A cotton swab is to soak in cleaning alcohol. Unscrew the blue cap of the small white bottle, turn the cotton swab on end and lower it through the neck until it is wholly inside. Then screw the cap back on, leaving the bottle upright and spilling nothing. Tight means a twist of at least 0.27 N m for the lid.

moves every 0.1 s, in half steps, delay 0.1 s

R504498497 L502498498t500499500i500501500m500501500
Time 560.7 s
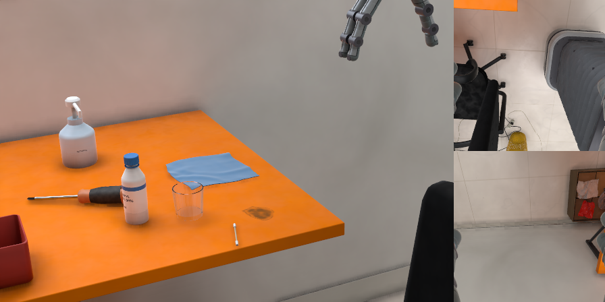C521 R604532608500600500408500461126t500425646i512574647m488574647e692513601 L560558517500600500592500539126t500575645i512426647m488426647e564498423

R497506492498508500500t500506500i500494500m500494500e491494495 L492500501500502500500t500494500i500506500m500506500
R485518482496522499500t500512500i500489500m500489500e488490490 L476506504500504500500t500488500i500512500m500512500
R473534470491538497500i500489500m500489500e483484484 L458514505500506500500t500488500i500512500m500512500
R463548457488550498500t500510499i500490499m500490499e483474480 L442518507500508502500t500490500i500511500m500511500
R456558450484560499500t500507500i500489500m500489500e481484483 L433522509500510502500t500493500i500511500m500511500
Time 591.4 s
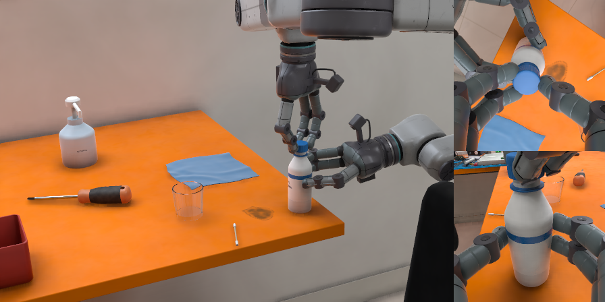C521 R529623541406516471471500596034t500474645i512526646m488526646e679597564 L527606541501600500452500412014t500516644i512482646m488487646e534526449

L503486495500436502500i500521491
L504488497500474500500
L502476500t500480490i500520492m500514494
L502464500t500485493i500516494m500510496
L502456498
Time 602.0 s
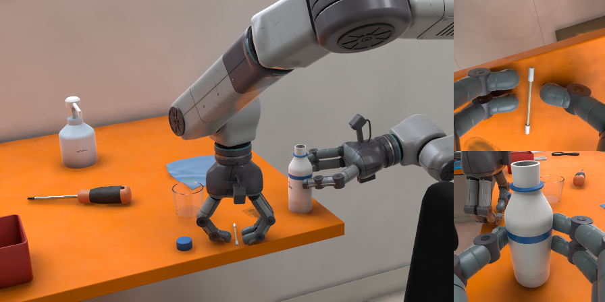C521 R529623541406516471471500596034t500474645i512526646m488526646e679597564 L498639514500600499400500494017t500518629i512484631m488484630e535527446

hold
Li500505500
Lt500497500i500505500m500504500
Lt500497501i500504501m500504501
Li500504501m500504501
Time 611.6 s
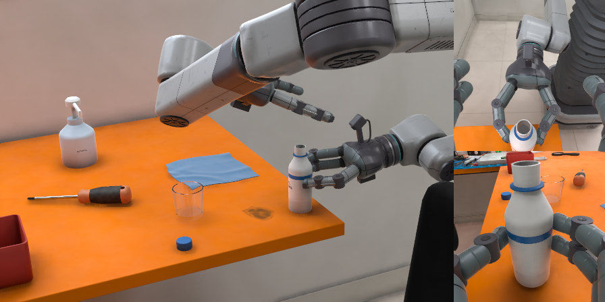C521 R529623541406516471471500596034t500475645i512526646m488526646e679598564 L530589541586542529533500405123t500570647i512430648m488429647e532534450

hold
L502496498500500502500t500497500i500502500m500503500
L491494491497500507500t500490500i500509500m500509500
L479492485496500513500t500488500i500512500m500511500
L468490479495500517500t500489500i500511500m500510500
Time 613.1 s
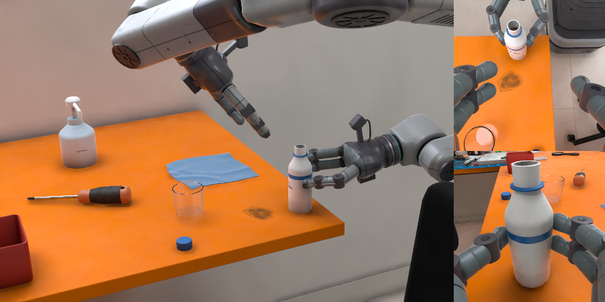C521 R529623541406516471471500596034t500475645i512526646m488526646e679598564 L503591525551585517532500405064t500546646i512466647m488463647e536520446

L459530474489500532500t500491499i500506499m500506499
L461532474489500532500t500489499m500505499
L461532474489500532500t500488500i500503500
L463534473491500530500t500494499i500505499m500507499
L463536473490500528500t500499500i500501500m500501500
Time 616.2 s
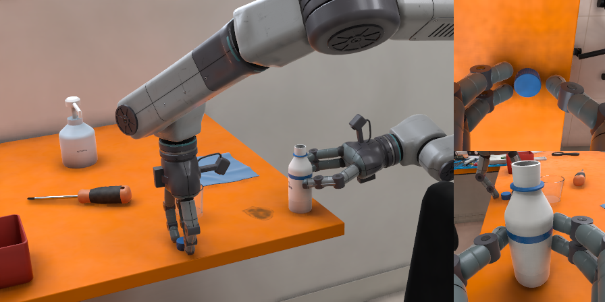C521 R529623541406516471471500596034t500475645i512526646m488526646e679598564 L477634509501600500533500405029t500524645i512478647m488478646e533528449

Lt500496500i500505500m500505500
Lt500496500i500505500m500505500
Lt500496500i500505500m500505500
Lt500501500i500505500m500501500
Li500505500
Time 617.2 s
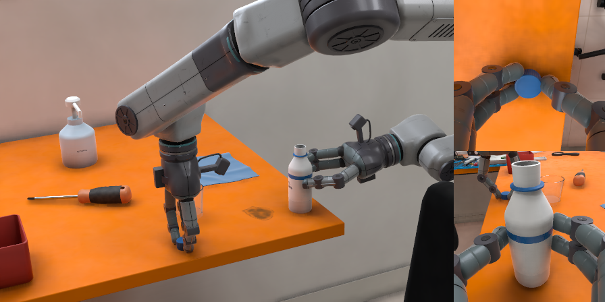C521 R529623541406516471471500596034t500475645i512526646m488526646e679598564 L477634509501600500533500405015t500517644i512487646m488483647e533528449

L502464500t500483493m500516494
L502460498
L502462498
L502468498
L502480500
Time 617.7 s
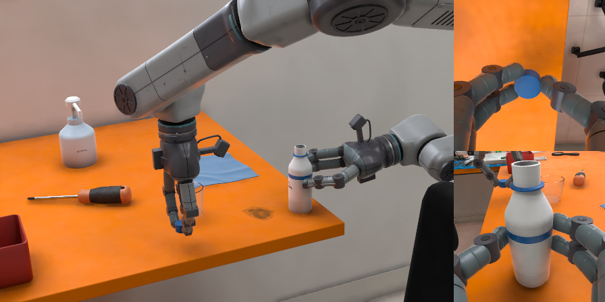C521 R529623541406516471471500596034t500475645i512526646m488526646e679598564 L477625509501600500533500405015t500517645i512487646m488483647e535522448

hold
hold
hold
L513478506500504500500
L524454512500508500500
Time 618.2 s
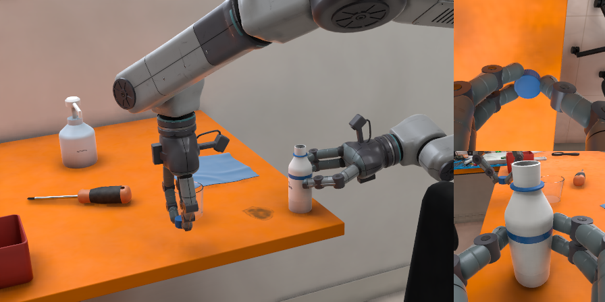C521 R529623541406516471471500596034t500475645i512526646m488526646e679598564 L478623509501600500532499405015t500517645i512487646m488483647e535521448

L533430519500512502500
L542418524500516500500e516464487
L549410529500518500500
L556410532500520500500t500482492i500513494m500517493
L562424537500520498500t500480491i500515493m500519492
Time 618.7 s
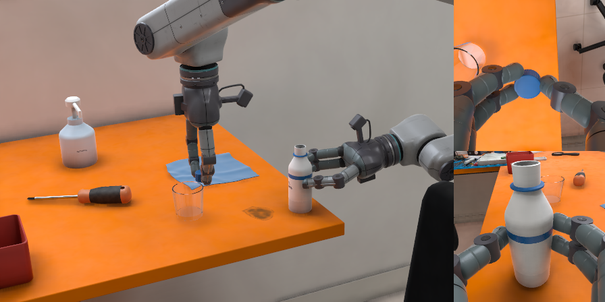C521 R529623541406516471471500596034t500475645i512526646m488526646e679598564 L488605515500600500519500402015t500517645i512487646m488483647e539511446

L572438543500522498500t500479490i500516493m500520491
L583458550500522498500t500476488i500517492m500522490
L589470553500524498500
L592482554500524500500e492508511
L589488553500522500500t500477489i500517493
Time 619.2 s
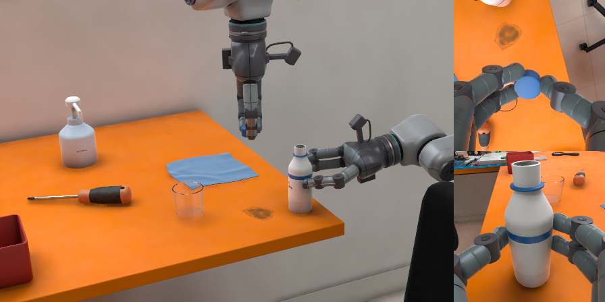C521 R529623541406516471471500596034t500475645i512526646m488526646e679598564 L511592530500600500496500400014t500517644i512487645m488484646e542504446

L582494548500520498500
L571496541502516498500
L556500532502512500500
L538502522500508500500
L522500511
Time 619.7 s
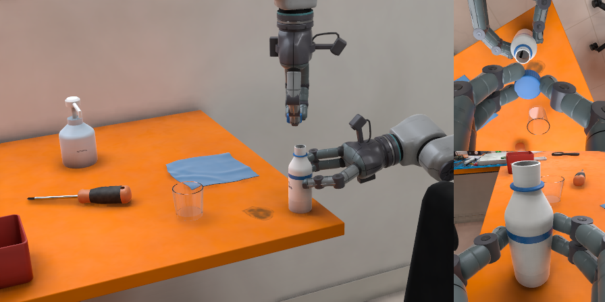C521 R529623541406516471471500596034t500475645i512526646m488526646e679598564 L526592539500600500483500401014t500517644i512488646m488484646e539506450

hold
L502496500502500500500
hold
L502500500
L504510497
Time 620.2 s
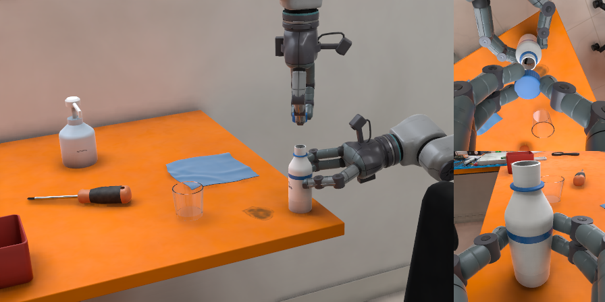C521 R529623541406516471471500596034t500475645i512526646m488526646e679598564 L528592540500600500482500402014t500517644i512488646m488484646e539507451

L504520497
L504530499
L502534500
L502534498
L502530498
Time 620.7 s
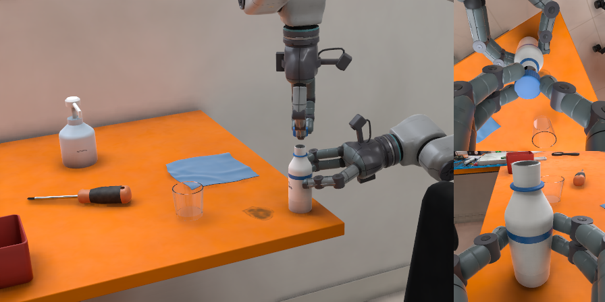C521 R529623541406516471471500596034t500475645i512526646m488526646e679598564 L528601540501600500483500402014t500517644i512488646m488484646e537510452

L504526499
L502516500
L502510498
L502506498
L502502500
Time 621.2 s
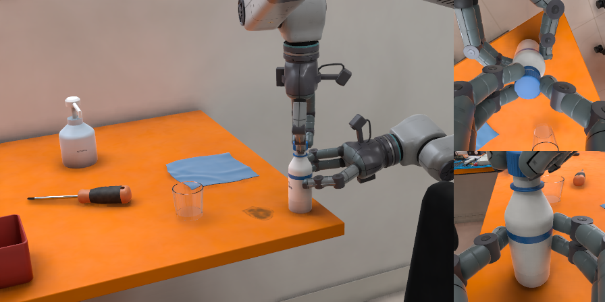C521 R529623541406516471471500596034t500475645i512526646m488526646e679598564 L528606540501600500482500402014t500517644i512488646m488484646e535513453

L502498500
hold
hold
L502498498500542500500
L502498498500584500500
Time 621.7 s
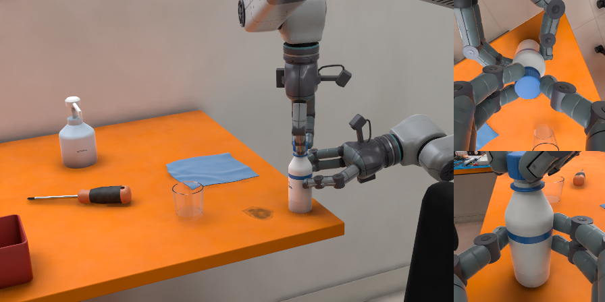C521 R529623541406516471471500596034t500475645i512526646m488526646e679598564 L528606540501600500472500404014t500517644i512488646m488484646e535513453

L500498498500600500500
L500498498500600500500
L500498498500600500500
L500498498500600500500
L500498500500602502500
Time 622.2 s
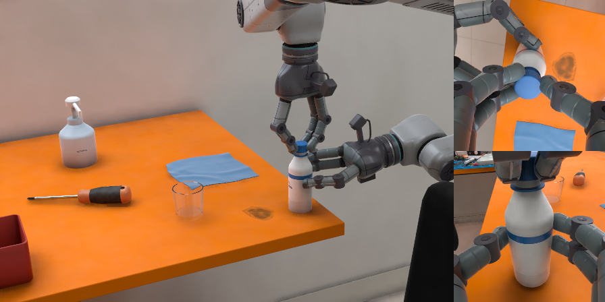C521 R529623541406516471471500596034t500475645i512526646m488526646e679598564 L528606540501600500410501456014t500517644i512488646m488484646e535516452

L500498500500602502500
L502498500500602500500
L500498500500602500500
L500498500500602500500
L502498500500602502500
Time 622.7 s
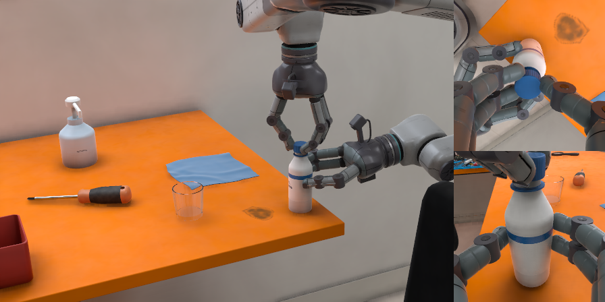C521 R529623541406516471471500596034t500475645i512526646m488526646e679598564 L527606540500600500416500554014t500517644i512488646m488484646e534520451

L502498502500602502500
L502498502500602500500
L502498502500602500500
L502498502500600500500
L504498501500600500500
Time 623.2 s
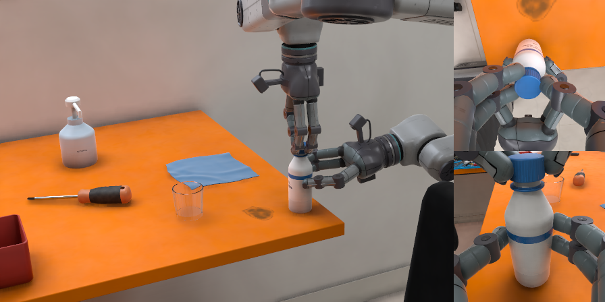C521 R529623541406516471471500596034t500475645i512526646m488526646e679598564 L527606541500600500493500600014t500517644i512488646m488484646e534523451

L504498501502602500500
L504498499502602500500
L504498499500602500500
L506498499500600500500
L504498499500596498500
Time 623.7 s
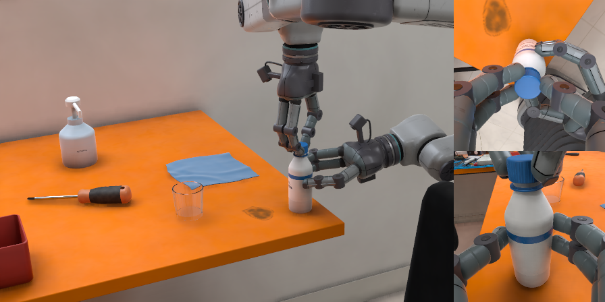C521 R529623541406516471471500596034t500475645i512526646m488526646e679598564 L527607541499600500576500565014t500517644i512488646m488484646e533524450

L502502498500576498500
L500506498502556500500
L501506496502556500500
L502504498500566500500
L500504498498574500500
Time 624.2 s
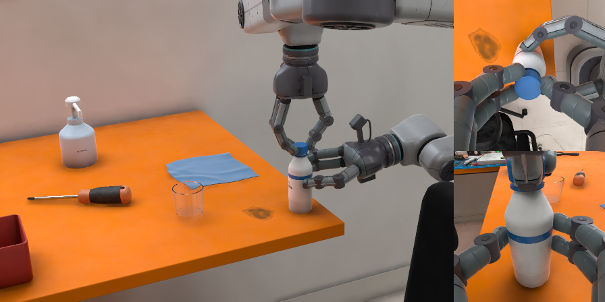C521 R529623541406516472471500596034t500475645i512526646m488526646e679598564 L528607541500600501600500508014t500517644i512488645m488484646e533524450

L500504498500576500500
L502504498500578500500i500514494
L502504498500578500500
L502504498500578500500
L502504500500572500500
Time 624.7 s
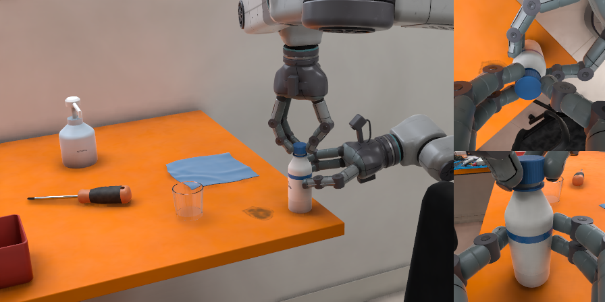C521 R529623541405516472472500596034t500474645i512526646m488526646e679598564 L528607541500600501585500448014t500517644i512488646m488485645e533525450

L502502500500546500500i500516493
L502502500500518500500
hold
hold
Rt500515495i500490498m500490498
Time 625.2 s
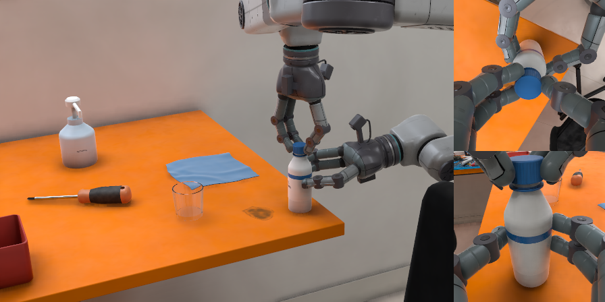C521 R529623541405516473472500596034t500474646i512525645m488525645e680599563 L528607541500600501569500428014t500517645i512487646m488485645e533525450

Rt500501500i500499500m500499500
Rt500499500i500501500m500501500
Rt500499500i500501500m500502500
Rt500498500i500501500m500502500
Rt500497500i500502500m500502500
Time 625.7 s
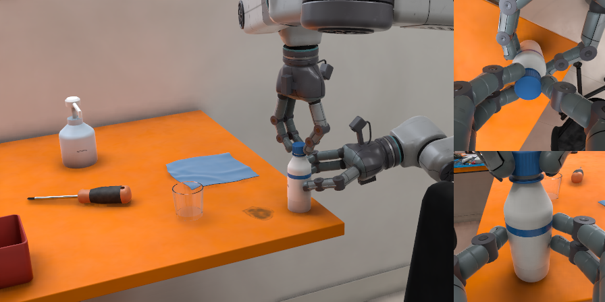C521 R530625542405517472472500596039t500471646i512528646m488527645e680599564 L528607541500600501568501427014t500517644i512488645m488485645e533525450

Rt500491499i500509500m500510500
Rt500489500i500514501m500515501 L502502498
Ri500512501m500511501
Ri500505501m500505501
Ri500499500
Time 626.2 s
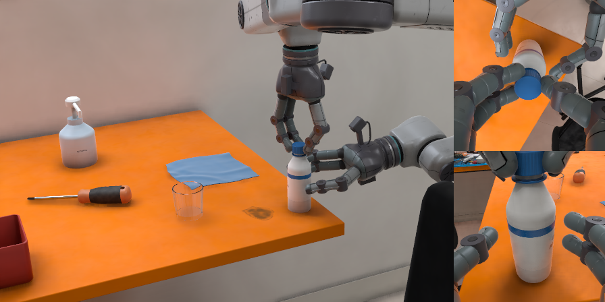C521 R530624541406517472471500596063t500460646i512541647m488540647e679598564 L528607541500600501568501427014t500517644i512488645m488485645e533525450

Rm500499500
hold
L504500497
R502496500 L505498495
R502492500 L505496495
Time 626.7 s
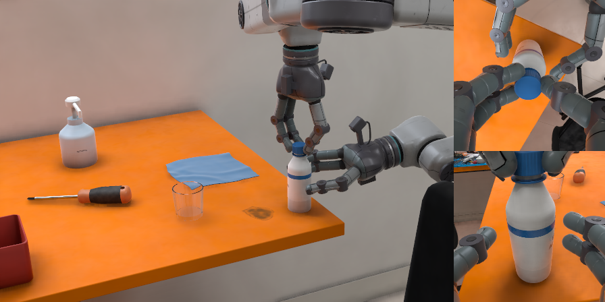C521 R529624541406517472471500596062t500460646i512539647m488539647e679598564 L528607541500600501568500427014t500517644i512488645m488484645e534524450

R504490497 L504494497
R504488497
R512486502 L500490498
R526482508 L495480497500498500500
R544478511 L481468497500494500500
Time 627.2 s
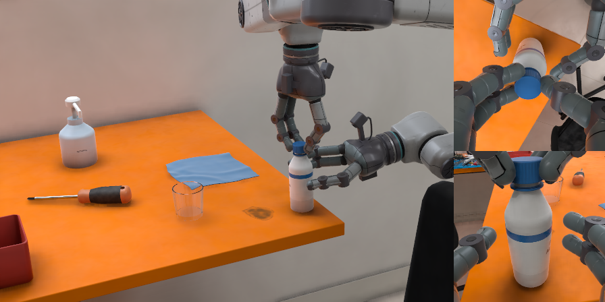C521 R532622542406517472471500596062t500460646i512539647m488539647e682599566 L527605541500600501569500427014t500517644i512488645m488484646e534523450

R559472513 L465458495500488500500
R564468518 L444452495500482500500
R566464518e556502546 L426446493500476500500
R559466515e549498541 L414446491498472500500
R547472513 L407450490498470500500
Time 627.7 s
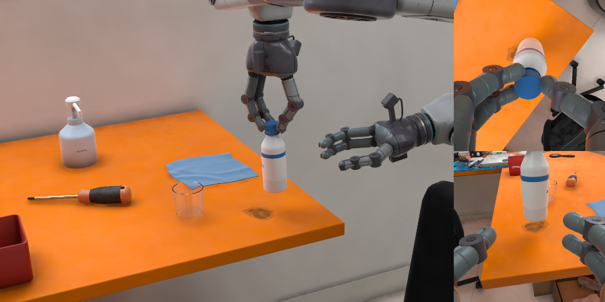C521 R547614547406517472471500596062t500460646i512539647m488539647e698603576 L511593540501600500581500441014t500517644i512488645m488484646e534522449

R532482507 L416460491500474500500
L434472492500480502500e488546512
L448480494500484502500e486552516
L452484491500484502500e489538518
L447488488498482500500e494490523
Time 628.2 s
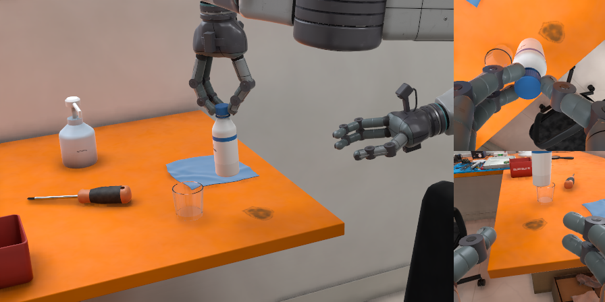C521 R551612548406517472471500596062t500460646i512539647m488539647e701603578 L492587538501600501590499457014t500517644i512488645m488484646e532531453

L434490490500480500500e497448533
L420490492500478502500e497434547
L408494492501474504500
L402500493500470502500
L408510494500472502500
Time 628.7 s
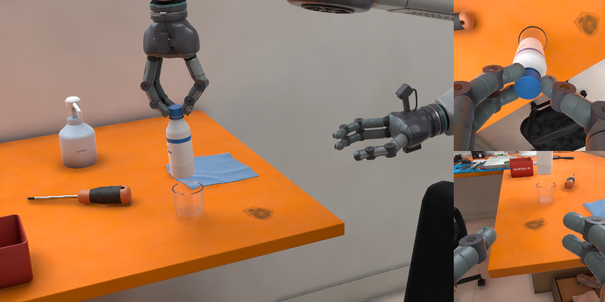C521 R551612548406517472471500596062t500460646i512539647m488539647e701603578 L469586536501600500598499479014t500517644i512488645m488484646e531519465

L424524494501476504500
L446542492500480502500
L465554493502484502500
L481556495502490502500
R504496499 L491548497500492502500
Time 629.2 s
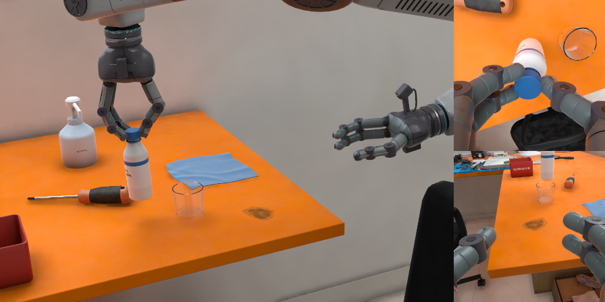C521 R551612548406517472471500596062t500460646i512539647m488539647e701603578 L455599535501600500600499496014t500517644i512488645m488484646e529522478

L500536498
L502526498
L503518495
L504512497
hold
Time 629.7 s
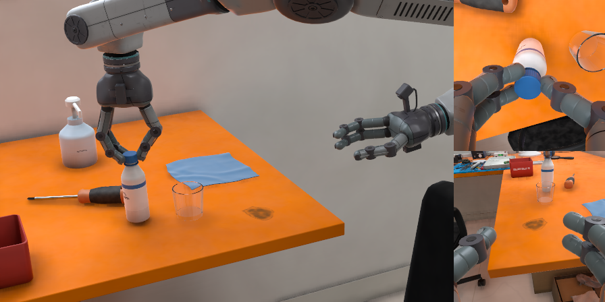C521 R551612548406517472471500596062t500460646i512539647m488539647e702603578 L454607535500600500600500498014t500517644i512488645m488484646e528525480

hold
hold
hold
L506498497t500481491i500512495m500517493
Lt500492498i500505499m500507498
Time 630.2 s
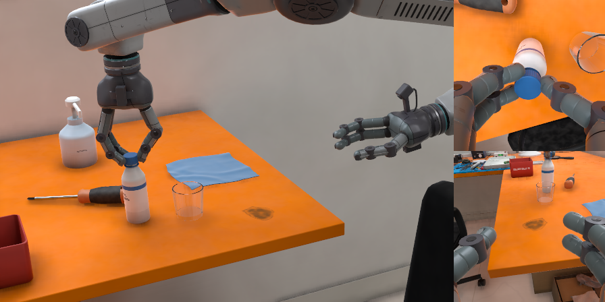C521 R551612548406517472471500596062t500460646i512539647m488539647e702603578 L454607536500600500600500498014t500517644i512488645m488484646e528525480

Lt500501500i500499500m500499500
Lt500501500i500499500m500499500
Lt500501500i500498500m500498500
Lt500502500i500498500m500498500
Lt500505500i500493500m500495500
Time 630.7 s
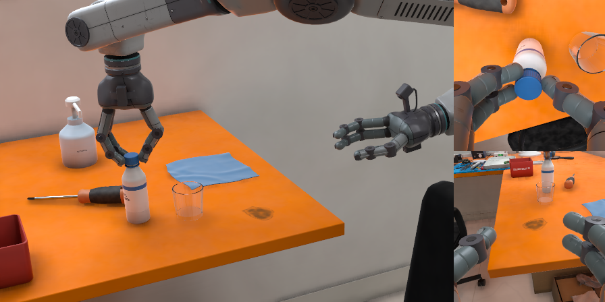C521 R551612548406517472471500596062t500460646i512539647m488539647e702603578 L454607536500600500600500498019t500520645i512486646m488481646e528525480

Lt500513500i500483500m500488500
Lt500513500i500483500m500488500
L504494497t500508500i500489500
Lt500502500i500496500
Li500499500
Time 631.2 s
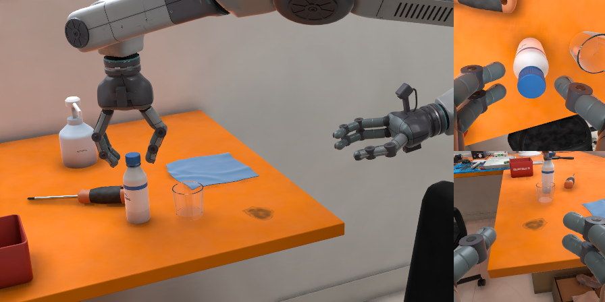C521 R551612548406517472471500596062t500460646i512539647m488539647e702603578 L454607535500600500600500498046t500533645i512470646m488470646e528525480

Li500500501
L506484497
L508472497
L512454496
L519440493
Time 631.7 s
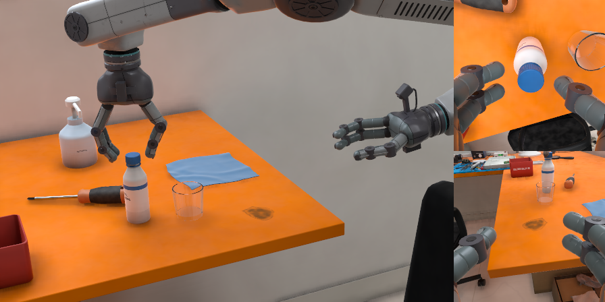C521 R551612548406517472471500596062t500460646i512539647m488539647e702603578 L454603535500600500600500498046t500532645i512469647m488469646e528523478

L527426490
L532418487
L532418485
L532422485
L526438488
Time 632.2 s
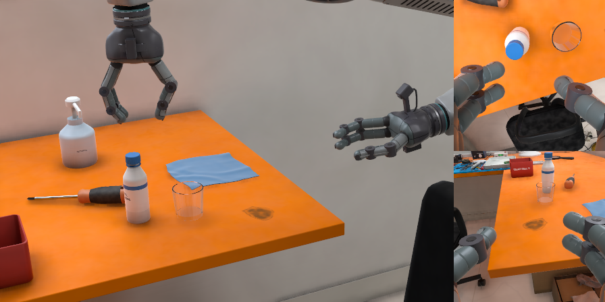C521 R551612548406517472471500596062t500460646i512539647m488539647e702603578 L461583532500600501600500498046t500532645i512469647m488469646e531517468

L521452491e504496487
L515472494
hold
L504496497
hold
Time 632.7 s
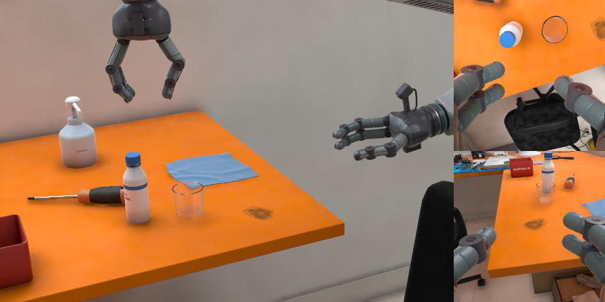C521 R551612548406517472471500596062t500460646i512539647m488539647e702603578 L464577531500600500600500498046t500532645i512469647m488469646e531517465

hold
hold
hold
hold
hold
